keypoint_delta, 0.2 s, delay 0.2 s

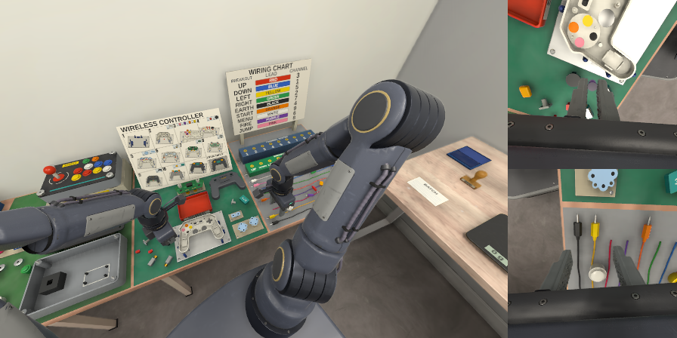R 90 646 377, 0 100 0, -49 -1 87, 51. L -288 651 260, 0 100 -1, 66 0 -75, 11. Base. Camera 1528, 0 75 66, 100 0 0

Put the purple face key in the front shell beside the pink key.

R500500500 L539514538498499504503499496 B500500500
